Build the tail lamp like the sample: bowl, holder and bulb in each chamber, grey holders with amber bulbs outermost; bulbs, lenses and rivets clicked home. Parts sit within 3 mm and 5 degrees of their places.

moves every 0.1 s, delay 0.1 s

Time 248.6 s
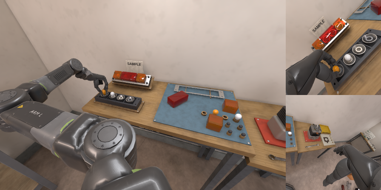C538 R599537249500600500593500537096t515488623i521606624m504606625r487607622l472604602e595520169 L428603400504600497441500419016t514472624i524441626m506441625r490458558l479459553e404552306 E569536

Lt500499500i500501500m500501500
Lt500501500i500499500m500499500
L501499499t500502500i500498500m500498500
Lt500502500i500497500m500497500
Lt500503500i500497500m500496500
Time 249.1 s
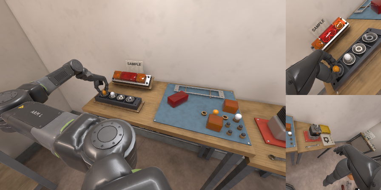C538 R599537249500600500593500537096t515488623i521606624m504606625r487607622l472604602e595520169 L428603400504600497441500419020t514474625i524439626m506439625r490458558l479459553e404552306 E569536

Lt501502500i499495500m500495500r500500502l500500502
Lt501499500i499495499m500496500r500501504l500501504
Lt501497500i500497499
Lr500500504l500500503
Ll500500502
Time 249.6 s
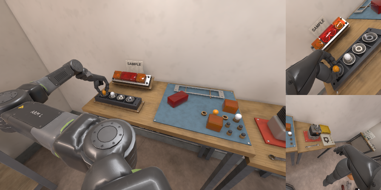C538 R599537249500600500593500537096t515488623i521606624m504606625r487607622l472604602e595520169 L428603400504600497441500419025t515474625i524434625m506434625r490459562l478460557e404552306 E569536

Lr500500502
Lr500500502l500500501
Ll501500501
Lr500500502
L502497499r500501501
L505489498r500501501l500501501
L510481497t500502500i500497500m500497500
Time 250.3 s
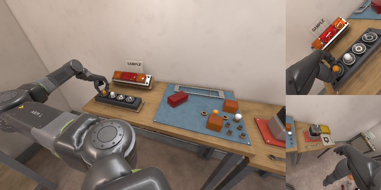C538 R599537249500600500593500537096t515488623i521606624m504606625r487607622l472604602e595520169 L428603400504600497441500419024t515473625i524434625m506434625r490459566l479460559e404551306 E569536

L527480491t500505500i500495500m500495500
L546486485500502501500
L557491482500503501500e501482496
L559493481500504500500e503481500
L558494481500504500500
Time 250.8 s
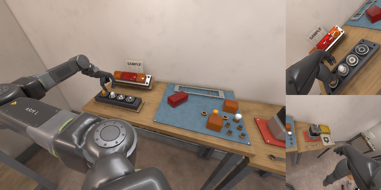C538 R599537249500600500593500537096t515488623i521606624m504606625r487607622l472604602e595520169 L446596394503600497439500421034t515478625i524429625m506429625r490460566l478461560e404543305 E569536

L558496481501504500500
L559496481501504500500
L558497481500504500500
L558497481500504500500
L559497481500504500500
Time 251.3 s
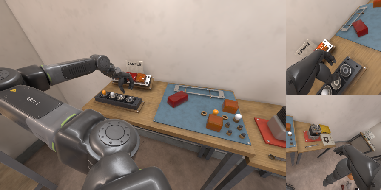C538 R599537249500600500593500537096t515488623i521606624m504606625r487607622l472604602e595520169 L474594385502600498434500425034t515478624i524429625m506429625r490460566l478461560e409534311 E569536

L559497481500504499500
L558498481500504500500
L558498481501504500500
L559499481501504500500
L558499481500504500500
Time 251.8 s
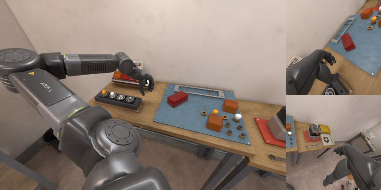C538 R598537249500600500593500537096t515488623i521606624m504606625r487607622l472604602e594520169 L506594376502600499428500430034t515478624i524429625m506429625r490460566l478461560e419528325 E569536

L558499481500504500500e529514539
L558499481500504500500
L558499481500504499500
L558500481501504500500
L557500481501504500500
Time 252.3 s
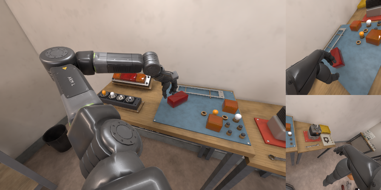C538 R598537249500600500593500537096t515488623i521606624m504606625r487607622l472604602e594520169 L531594367501600498424500435034t515478624i524429625m506429625r490460566l478461560e437539344 E569536

L558501480501504500500
L557501481500504500500
L558501480500504500500
L557502480500504500500
L557502479501504500500e570542504
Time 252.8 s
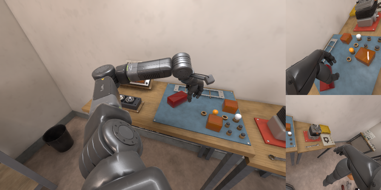C538 R598537249500600500593500537096t515488623i521606624m504606625r487607622l472604602e594520169 L560595359501600499420500440034t515478624i524429625m506429625r490460566l478461560e467567358 E569536

L557503479501504500500e566529498
L557503480501504500500
L556505480501504500500
L556507480501504500500
L554509481501504500500
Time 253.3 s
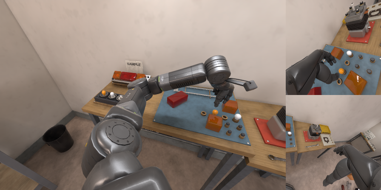C538 R598538249500600500593500537096t515488623i521606624m504606625r487607622l472604602e594520169 L588597350500600499416499446034t515478625i524429625m506429625r490460566l478461560e499578354 E569536

L544512484501504499500
L532514488
L517514493
L506511497
L500507499
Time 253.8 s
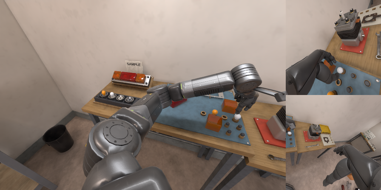C538 R598538249500600500593500537096t515488623i521606624m504606625r487607622l472604602e594520169 L605604344500600500414500449034t515478625i524429625m506429625r490460566l478461560e511582349 E569536

hold
hold
hold
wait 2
L498499499
L497499499
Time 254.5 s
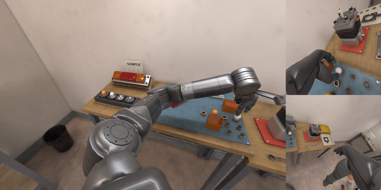C538 R598538249500600500593500537096t515488623i521606624m504606625r487607622l472604602e594520169 L606606344500600500414500449034t515478625i524429625m506429625r490460566l478461560e511582349 E569536

hold
hold
hold
L499505498
L499511498
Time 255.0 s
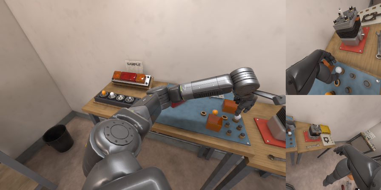C538 R598538249500600500593500537096t515488623i521606624m504606625r487607622l472604602e594520169 L605607344500600500414500449034t515478624i524429625m506429625r490460566l478461560e510583349 E569536

L499512499
L499509499
L499506499
hold
hold
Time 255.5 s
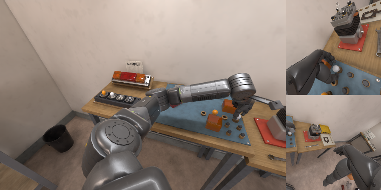C538 R598538249500600500593500537096t515488623i521606624m504606625r487607622l472604602e594520169 L605611344500600500414500449034t515478625i524429625m506429625r490460566l478461560e509585349 E569536

L500499499
Lt500494500i500505500m500505500
hold
Lt500494500m500505500
Lt500495500i500505500m500505500
Lt500495500m500505500
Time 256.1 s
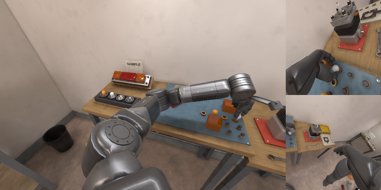C538 R598538249500600500593500537096t515488623i521606624m504606625r487607622l472604602e594520169 L605611344500600500414500449021t515471625i524434625m506435626r490460566l478461560e509585348 E569536

Li500505500m500505500
Lt500500499i499500500m500506500
Lt500497499i499501500m500501499
Lt501491498i499503499m500502498r500500498l500499499
Lr500500497l501500497
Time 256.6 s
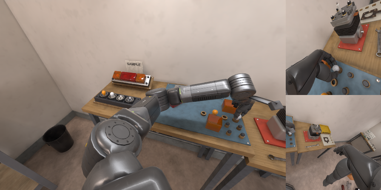C538 R598538249500600500593500537096t515488623i521606624m504606625r487607622l472604602e594520169 L605611344500600500414500449017t515470624i523436626m506439625r490460566l478461559e509585348 E569536

L499492499t501493498
L499481499r500500497l501500497
L494469501r500500497
L483462503l500500498e493482509
L468464508500499500500i500504499r500499497l500499498
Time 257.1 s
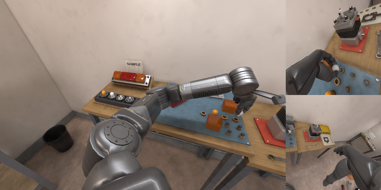C538 R598538249500600500593500537096t515488623i521606624m504606625r487607622l472604602e593520169 L602601345501600500414501449016t515469624i524436626m506439625r490460561l479461555e508580350 E569536

L454475513500497500500
L445485516500495501500t500493498m500503499l500499498
L442490517500495501500t500492498i499505499r500499498l500499498
L443493517499495500500
L442494517499495500500t501492498r500499498
